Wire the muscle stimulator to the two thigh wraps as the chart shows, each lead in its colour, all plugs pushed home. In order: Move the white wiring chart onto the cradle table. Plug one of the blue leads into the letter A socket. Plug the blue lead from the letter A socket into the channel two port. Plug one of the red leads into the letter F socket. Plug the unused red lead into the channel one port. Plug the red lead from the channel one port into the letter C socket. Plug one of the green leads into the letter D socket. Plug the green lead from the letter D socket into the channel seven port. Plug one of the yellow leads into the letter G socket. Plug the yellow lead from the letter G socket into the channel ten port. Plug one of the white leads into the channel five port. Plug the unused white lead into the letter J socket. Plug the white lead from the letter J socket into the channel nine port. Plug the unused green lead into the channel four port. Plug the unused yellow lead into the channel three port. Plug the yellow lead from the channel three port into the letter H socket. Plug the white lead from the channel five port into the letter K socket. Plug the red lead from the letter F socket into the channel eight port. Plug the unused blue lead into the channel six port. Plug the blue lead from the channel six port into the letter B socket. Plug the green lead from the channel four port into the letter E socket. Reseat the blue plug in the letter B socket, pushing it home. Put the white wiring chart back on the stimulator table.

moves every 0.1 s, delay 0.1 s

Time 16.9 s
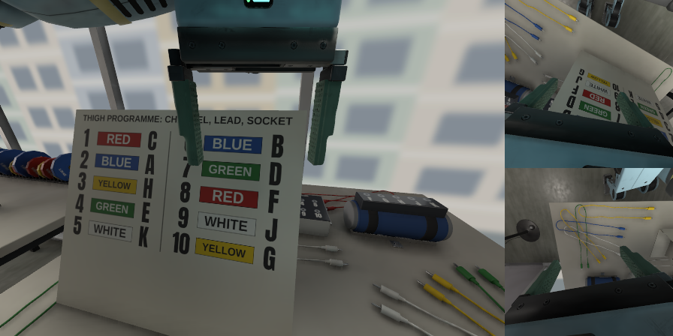C520 R600514265501600500400501498110e613491195 L499519294500600500400500498110e435500272 E499520

hold
R500498500 L500498500
R500494499e506498502 L500494499e500493497
R500488498e510494503 L500488498e500486496
R500483499e509488502 L500482499e500481495
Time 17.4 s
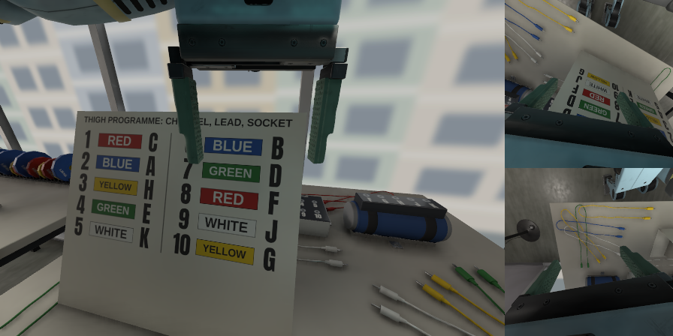C520 R600513265500600500400500498110e613492196 L499518294500600500400500498110e435501272 E499520

R500480500e507484503 L500479500e502480495
R500475500e504481503 L500475500501500500500e504478494
R500476500501500500500e503481502 L500476500e503479494
R500479500e503482501 L500479500e502480495
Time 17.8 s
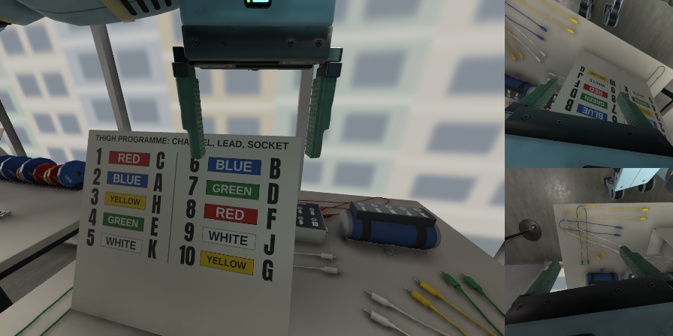C520 R599512268500600500400500498110e616495200 L499517296500600500400500498110e436501273 E499520

R500481500500500500500e502482501 L500481500e502481496
R500480500e501481502 L500480500e502480496
R500481500e502481501 L500481500e501480496
R500481500e502481501 L500481500e501480496
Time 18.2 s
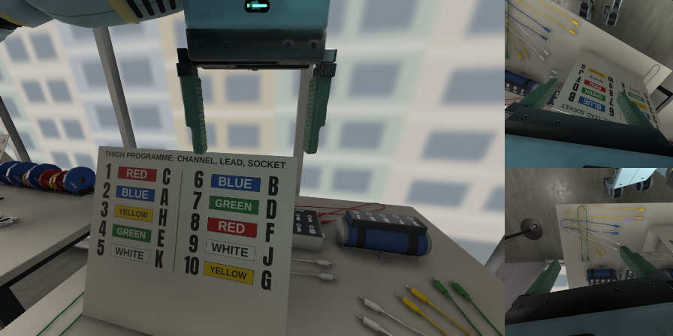C520 R599512270500600501400500498110e617495203 L499517299500600500400500498110e437500273 E499520

R500479500e501481501 L500480500e502479496
R500479500e501481501 L500479500e503480495
R500481500e501482500 L500480500e502480496
R500481500e501481501 L500481500e502480496
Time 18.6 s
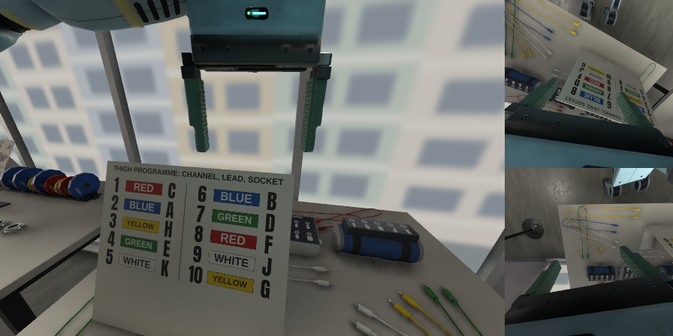C520 R599512272500600501400500498110e617496206 L499517301500600500400500498110e438501274 E499520

R500480500e501481501 L500480501e502480496
R500479500e500481501 L500479501e502480496
R500480501e501481500 L500481500e502480496
R500480501e501481501 L500480500e502480496
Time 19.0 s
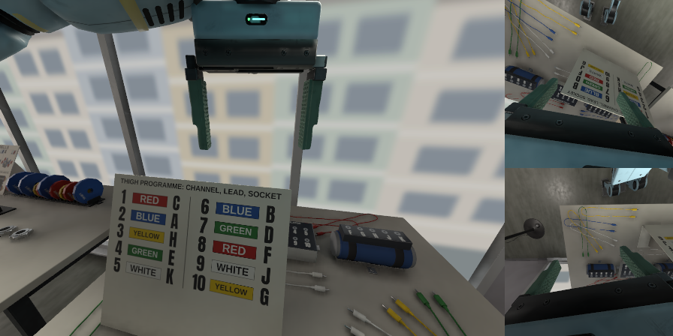C520 R599512275500600501400500498110e618497209 L499517304500600500400500498110e439501274 E499520

R500480500e501481500 L500480500e502480497
R500481500e501480500 L500481500e502481497
R500483501e502481501 L500484501e501482498
R500488502e505483500 L500489501e498483499
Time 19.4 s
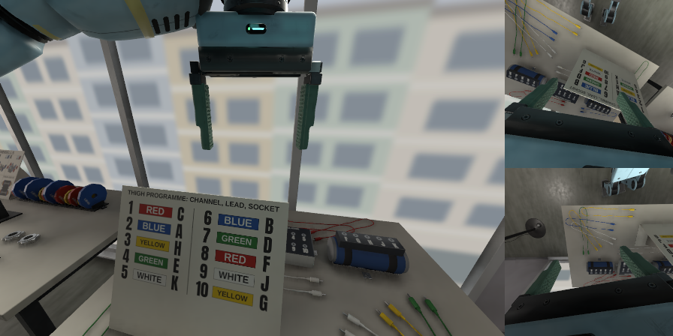C520 R599513278500600500400500498110e618498212 L499518307500600500400500498110e439502276 E499520

R500495502e504490501 L500495502499500500500e498490500
R500500501499500500500e502498502 L500499502
L500501501
hold
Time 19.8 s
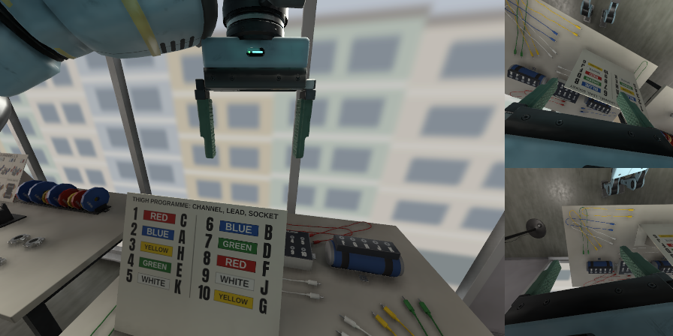C520 R599517280500600499400500498110e619498214 L499522309500600499400500498110e439502277 E499520

hold
hold
E500507
E501530
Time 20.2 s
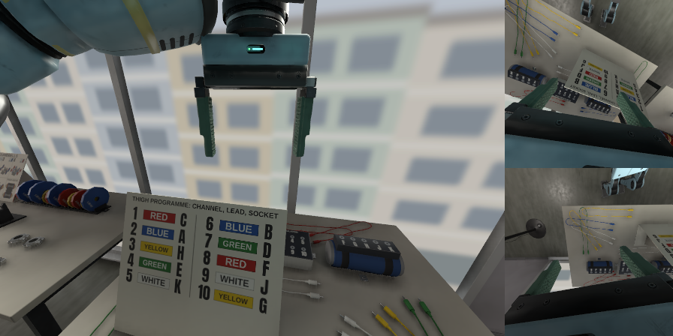C520 R599516280500600500400500498110e619498215 L499521309500600499400500498110e439502277 E499520

E501562
R500499500 E502592
E502606
E502600
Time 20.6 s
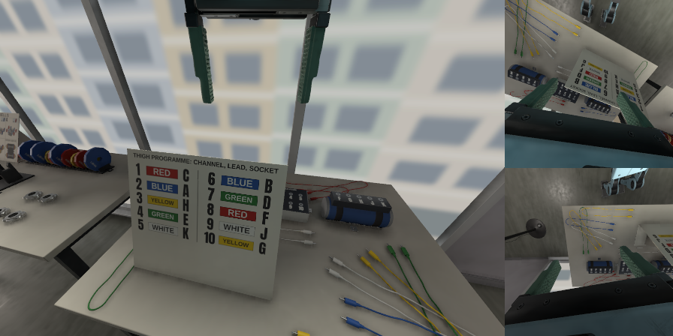C536 R600510279500600500400500499110e619492213 L499515309500600499400500499110e439497277 E500536

E501574
hold
hold
hold
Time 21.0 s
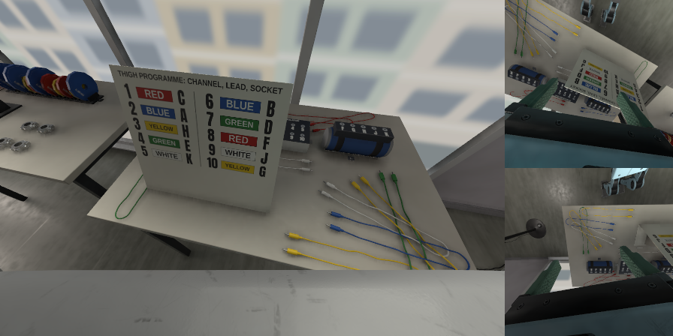C553 R600504280500600500400500499110e619486214 L500509311500600499400500500110e440490280 E500553

hold
hold
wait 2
R499506505499495500460 L495501505501503499460
R498513510497489499460 L488501512502508498460
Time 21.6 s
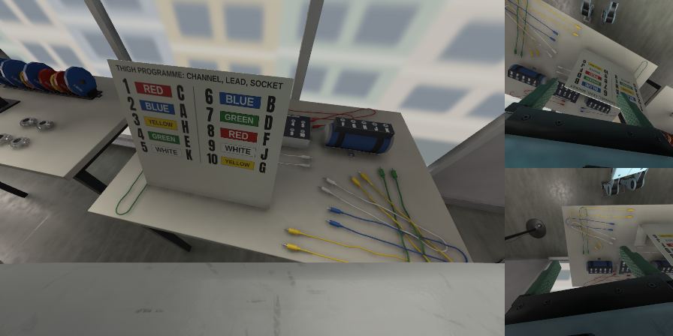C554 R600504281500600500400500498110e619486214 L500509311500600500400500500110e440490280 E500554

R497521517494481499460 L480502521502515495460
R495527523492473498460 L475503527503521493470
R495529524491468497460 L473504529503525491500
R496527522491466496463 L475505527503527491500
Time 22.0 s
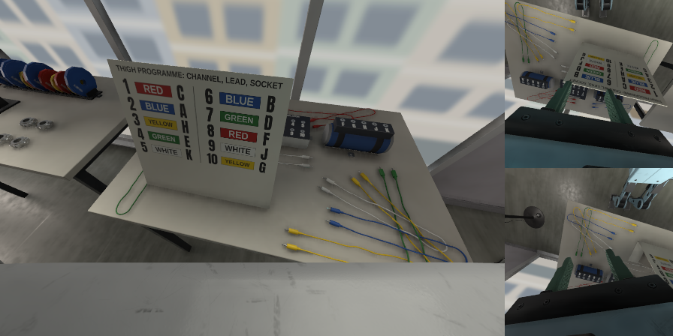C554 R598514288505599490406501465054e620487223 L490510320509600503404508526061e431494283 E500554

R498525521492466495500 L477507524502527490500e477517509
R499524521493466493500 L479510522501527490500e480518509
R499523520493465492500 L480515520500528490500e484521510
R499522520494465492500 L481521518498527490500e487522510
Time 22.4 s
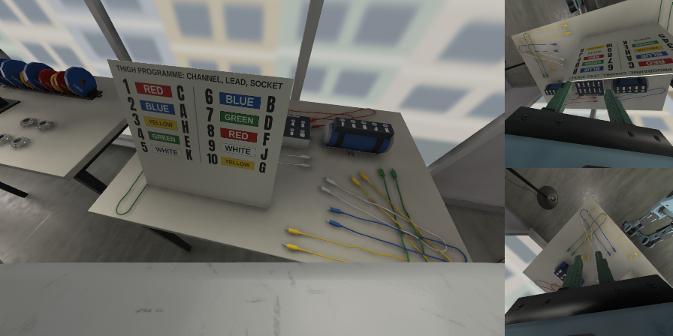C554 R597526298520597484436501423024e619488236 L480514331524597498424521562061e421502287 E500554

R500522521496465491500 L485527513497527491500e488521508
R500521522497465490500 L490532507497526491500e490521510
R499521522498466490500 L495534503496522493500e493526510
R499521522499466490500 L497533501496518494500e495524509
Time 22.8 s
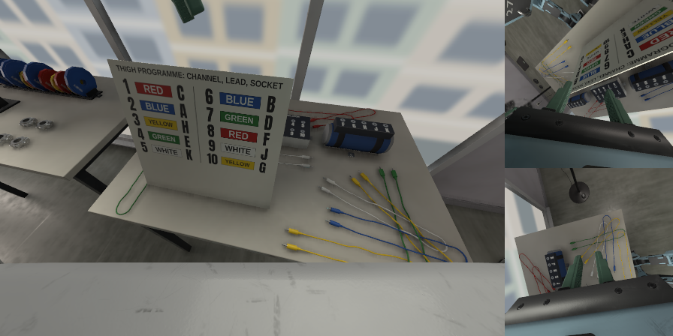C554 R597534306538592492478500402024e617489244 L475525336534593484454531583061e416512291 E500554

R499520523501465490500 L498524500498513496500
R498520523502465490500 L499516500499507498500
R496520523504465490500 L500506499
R495521524505465491500 L500502500
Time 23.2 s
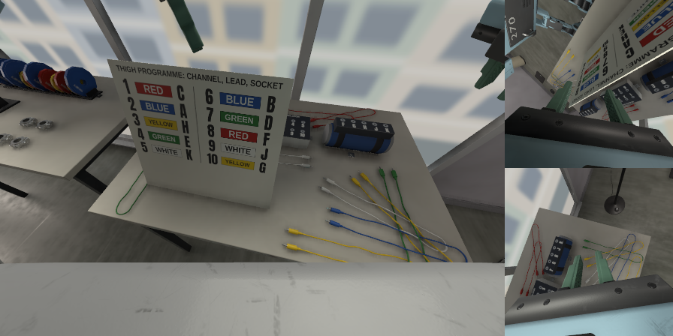C554 R596545317550584520537500407024e619492247 L474536336535589473474538589061e414520294 E500554

R495522525506466492500
R494522526507466492500
R493523527508465493500
R491524527508465495500
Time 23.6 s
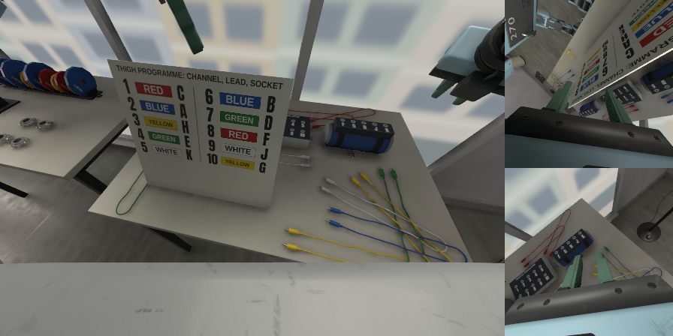C554 R593554328541575553579500439024e625500246 L474537336535590473474537589061e414520294 E500554

R490525527509466496500
R490526528510467497500
R490526527509470498500e518537495
R492524524507475500500
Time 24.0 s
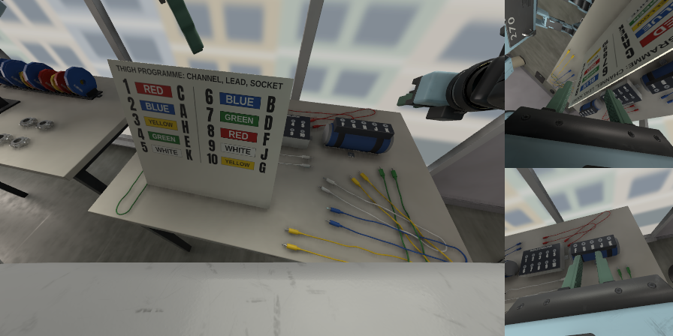C554 R589566340512564576599499486024e634513244 L474536336535590473474537589061e414520294 E500554

R494518517505483501500
R497511511503490501500
R499505505502495500500
R500502502501499500500
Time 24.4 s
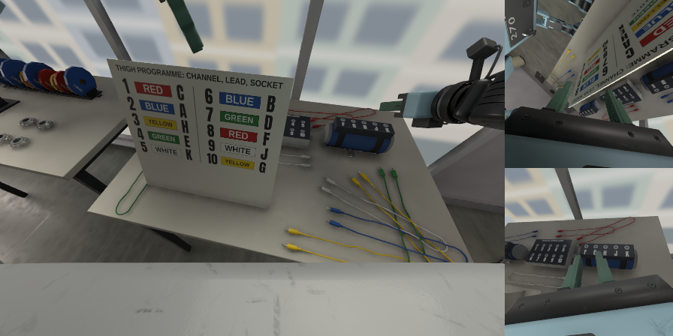C554 R586572346493559580600500509024e638522243 L474536336535590473474537589061e414520294 E500554

hold
hold
hold
B500502498
B500506494
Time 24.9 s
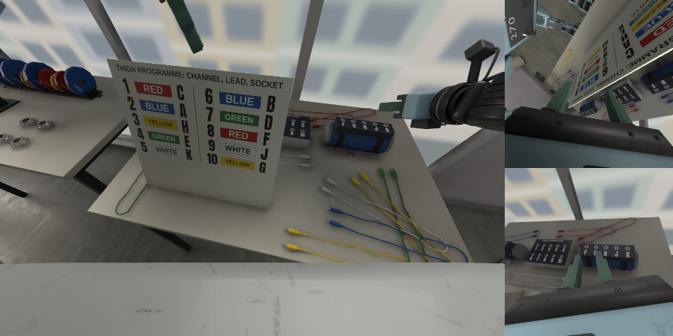C554 R586572346493559581600499509024e638522244 L474536336535590473474537589061e414520294 E500554

B500511490
B500515485
B500519481
B500523478
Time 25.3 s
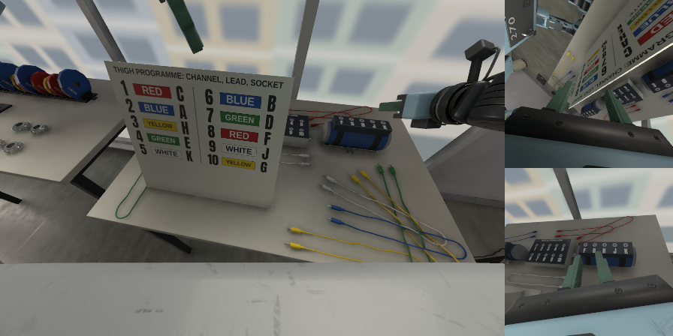C554 R586572347493559581600500509024e638522245 L474536336535590473474537589061e414520294 E500554

B500526475
B500529472
B501532469
B501534467
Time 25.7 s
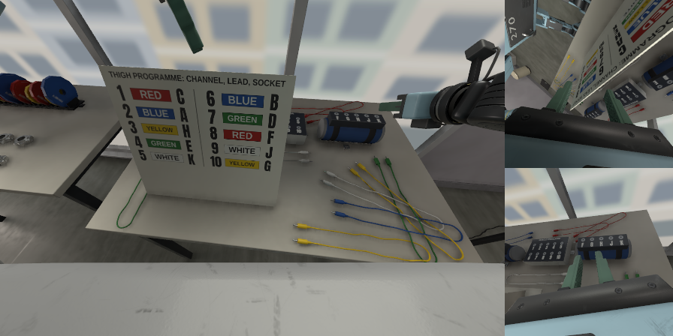C554 R586572347493559581600500509024e639522245 L474536336535590473474537589061e415520293 E500554

B501535466
B501536465
B501537464
R500500500 B501538463
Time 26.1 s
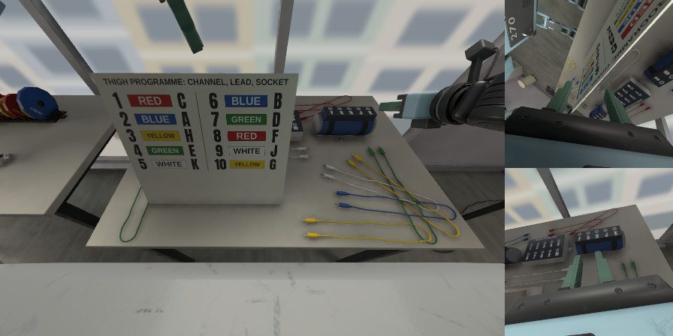C554 R586572347493559581600500509024e639522246 L474536336535590473474537589061e415520293 E500554

B500537463
B500536465
B501535466
B501532468
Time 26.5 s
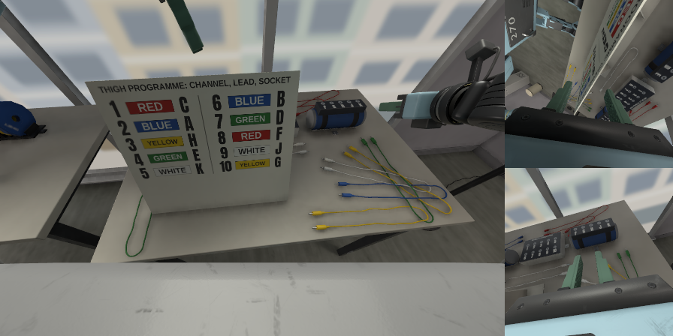C554 R586572346493558581600500509024e639522245 L474536336535590473474537589061e415520293 E500554

B501530470
B500528473
B500524476
B500521480
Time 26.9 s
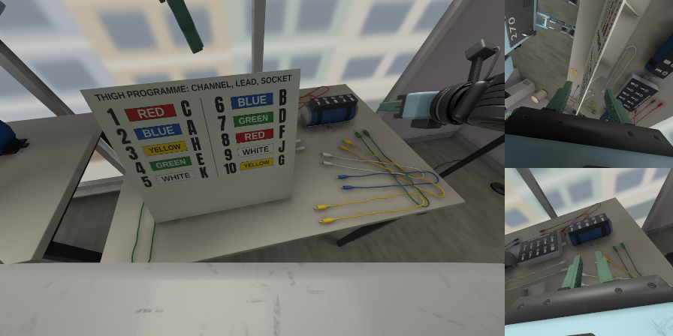C554 R586572346493559581600500509024e639522245 L474536336535590473474537589061e415520294 E500554

B500517484
B500513488
B500508491
B500504495
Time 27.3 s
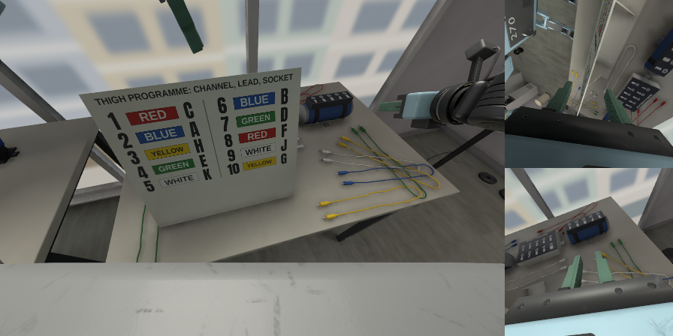C554 R586572346493559581600499509024e638522244 L474536336535590473474537589061e415520294 E500554

hold
hold
hold
hold
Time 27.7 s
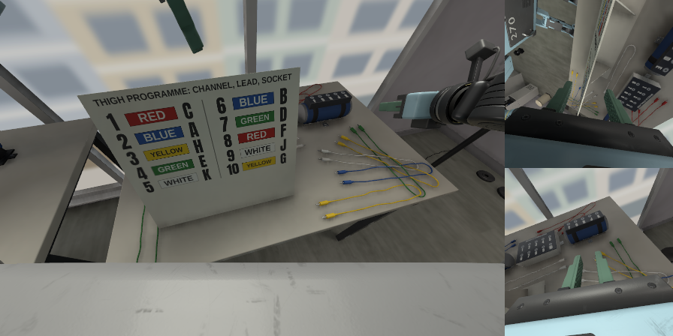C554 R586572346493559581600500509024e638522243 L474536336535590473474537589061e414520294 E500554

L499504498
L499510496
L499517493500501500500
L498522491
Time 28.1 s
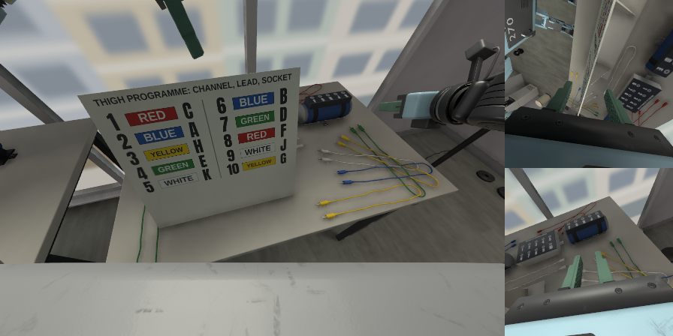C554 R586572346493559581600500509024e638522243 L474539335535590473474537589061e412521294 E500554

L500524490500501500500
L501524490
L502522491
L502519492e490508498
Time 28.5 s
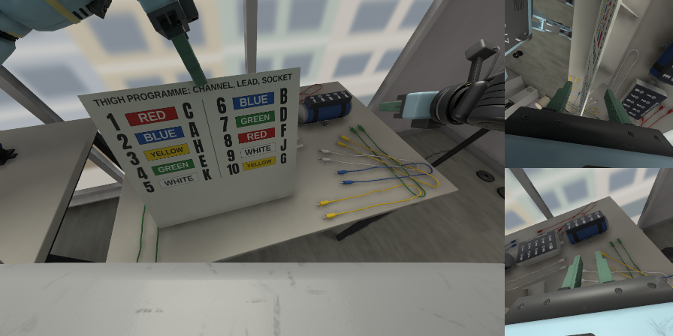C554 R586572346493559581600500509024e638522243 L474550330535590472475537589061e406528294 E500554

L501513495
L500508497
L500504499
L500501500
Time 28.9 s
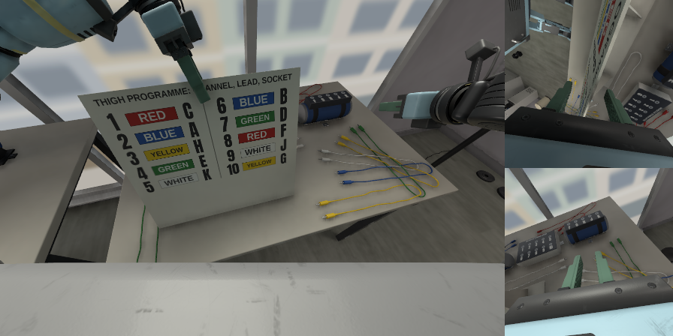C554 R586572346493559581600500509024e638522243 L474555328535590472475537589061e403531293 E500554

L500500500500500500494
hold
L500500500500500500494
hold
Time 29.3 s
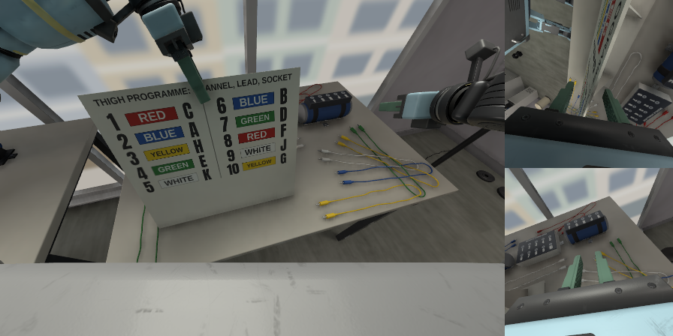C554 R586572346493559581600500509024e638522243 L474555328535590472475537589055e403531293 E500554

L500500500500500500494
hold
L500500500500500500494
hold
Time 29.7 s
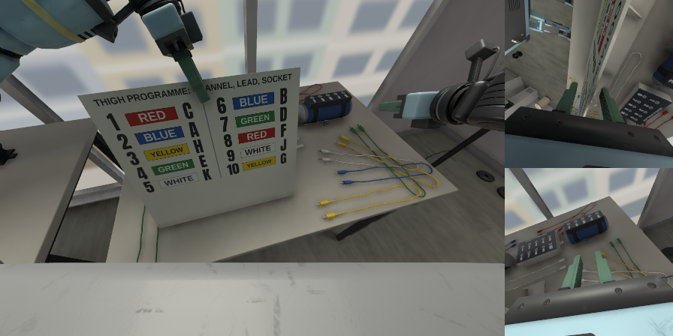C554 R586572346493559581600500509024e638522243 L474555328535590472475537589037e403531293 E500554

L500500500500500500494
hold
L500500500500500500494
hold
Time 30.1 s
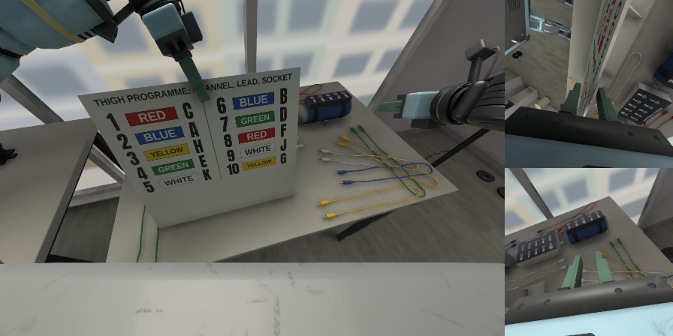C554 R586572346493559581600500509024e638522243 L474555328535590472475537589030e403531293 E500554

L500500500500500500494
hold
L500499500500500500494
hold
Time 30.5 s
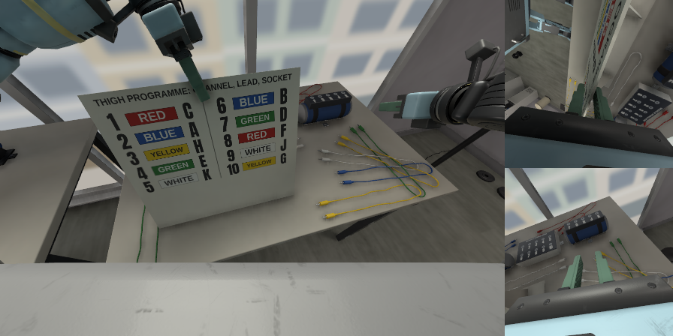C554 R586572346493559581600500509024e638522243 L474555328535590472475537589018e403531293 E500554

L500500500500500500496
hold
L500500500500500500497
L500500500
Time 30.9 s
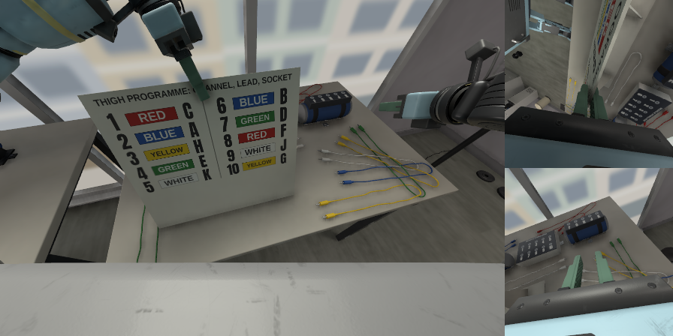C554 R586572346493559581600500509024e638522243 L474555328535590472475537589003e403531293 E500554

hold
L500500500500500500500
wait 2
L500496500
L500492500
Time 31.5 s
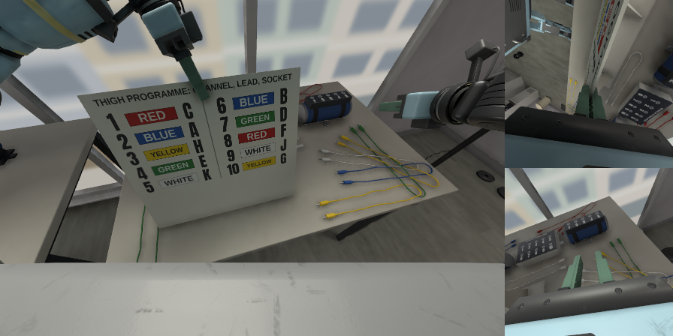C554 R586572346493559581600500509024e638522243 L474555328535589472476538589003e403531293 E500554

L500483500
L501476499
L501473499
L502475499500499500500
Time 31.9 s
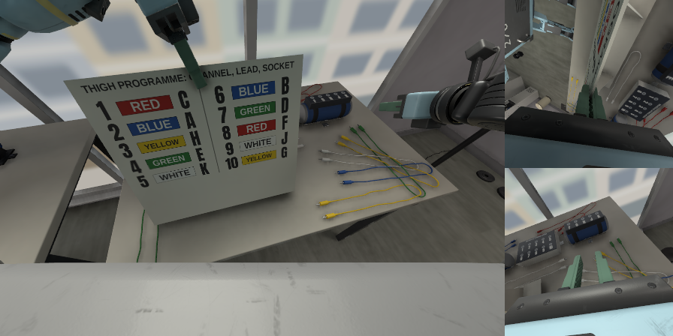C554 R586572346493559581600500509024e638522243 L474547328534590472475537589003e405528293 E500554

L503483499
L504491499
L503497499
L501498500499500499500
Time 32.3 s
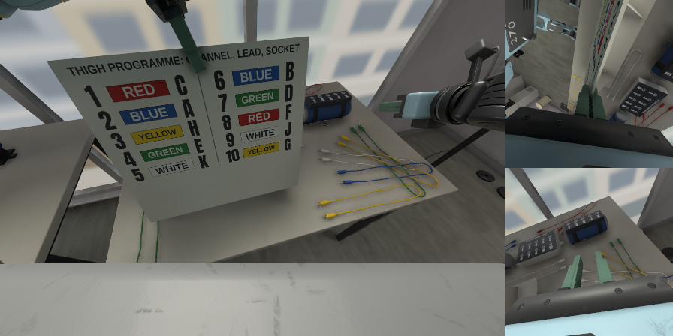C554 R586572346493559581600500509024e638522243 L476541328534590473474537589003e407524293 E500554

L500499500
hold
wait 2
B499501500
B498504500
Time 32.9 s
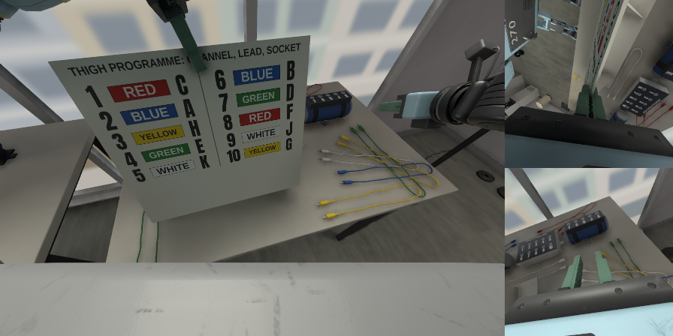C554 R586572346493559581600500509024e638522243 L476541328535590473474537589003e407524293 E500554

B496510500
B493515500
B490520500
B488524500
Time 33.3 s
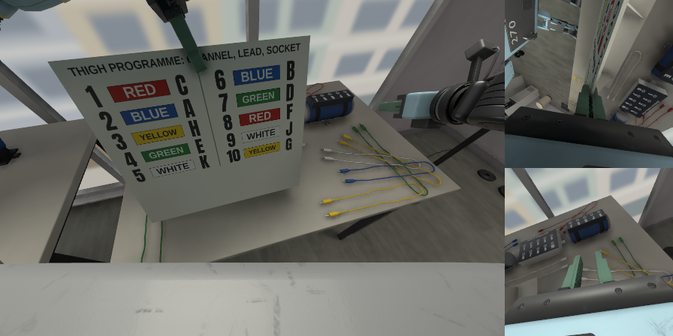C554 R586573346493559581600500509024e637522243 L476541328535590473474537589003e407524293 E500554

B487528500
B485531500
B484533500
B483534500
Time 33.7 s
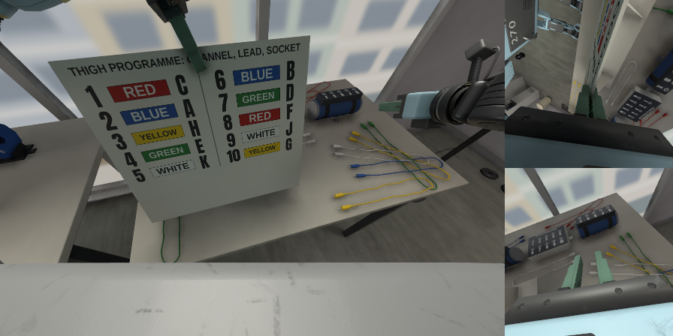C554 R586572346493559581600500509024e638522243 L476541328535590473474537589003e407524293 E500554

B483536500
B483536500
B483535500
B483535500
